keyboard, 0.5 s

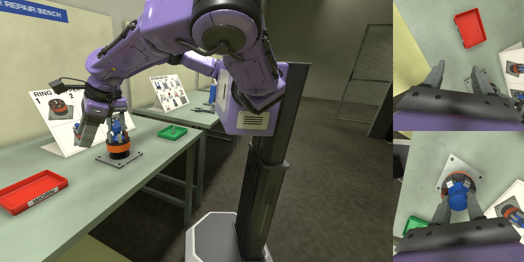R -317 290 707, 0 100 0, -96 0 -27, 37. L -307 226 476, -41 91 -2, -50 -21 84, 60. Base. Camera 432, 2 38 93, 100 -6 0

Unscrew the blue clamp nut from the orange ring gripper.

R> q59 x37
